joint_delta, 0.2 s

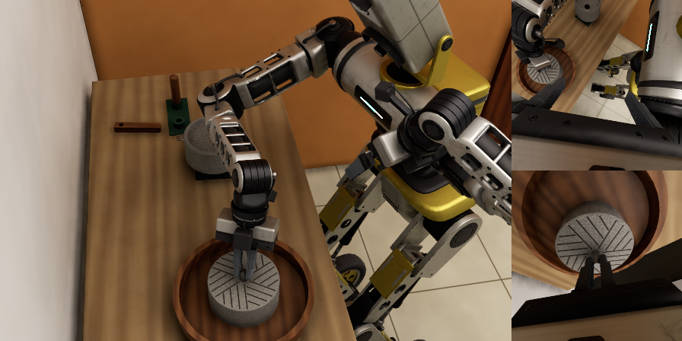R joints 75 5 -74 89 -116 87 -148, 455 97 113, 23 25 -94, -73 69 0, 13. L joints 147 72 -94 130 -31 86 -20, 220 161 364, 0 -50 -86, -100 0 0, 110. Torso joints 325. Base. Camera 755 687 1091, -33 -60 -72, -88 48 0

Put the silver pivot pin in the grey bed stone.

R492502492500493490500487 B500500500
